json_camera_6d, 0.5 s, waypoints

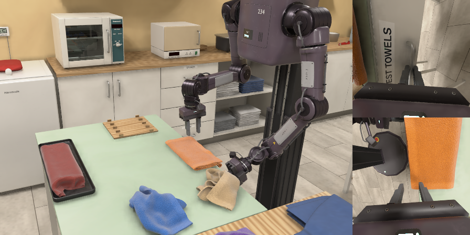R 77 63 1531, 6 91 41, -90 23 -38, 40. L 177 283 1409, -80 57 -20, 40 74 53, 11. Base. Camera 1482, 2 -93 -38
{"right": {"position": [0.077, 0.063, 1.531], "rotation": [0.440, 0.347, -0.828, -0.896, 0.229, -0.380], "gripper": 0.040}, "left": {"position": [0.177, 0.283, 1.409], "rotation": [-0.451, -0.348, 0.822, 0.401, 0.744, 0.535], "gripper": 0.011}, "base": [0.000, 0.000, 0.000]}

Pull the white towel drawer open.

{"right": {"position": [0.077, 0.063, 1.531], "rotation": [0.440, 0.348, -0.828, -0.896, 0.229, -0.381], "gripper": 0.040}, "left": {"position": [0.214, 0.277, 1.427], "rotation": [-0.452, -0.345, 0.823, 0.442, 0.715, 0.542], "gripper": 0.007}, "base": [0.000, 0.000, -0.001]}
